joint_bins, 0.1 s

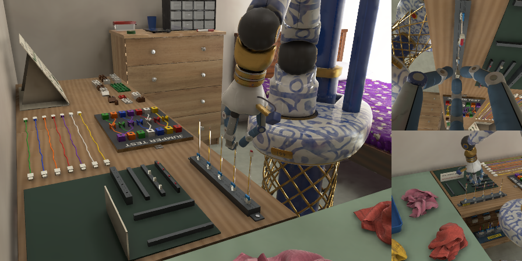R joints -21 21 -17 114 -6 56 66, 422 -7 136, -17 -21 -96, 55 -83 9, 14, tips 0 -15 147, 13 8 146, -13 7 146. Torso joints 480. Camera 1073 298 430, -79 -50 -36, -54 84 1

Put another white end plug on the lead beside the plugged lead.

131 126 126 126 127 132 124 26 128 128 128 128 128 128 128 128 128 128
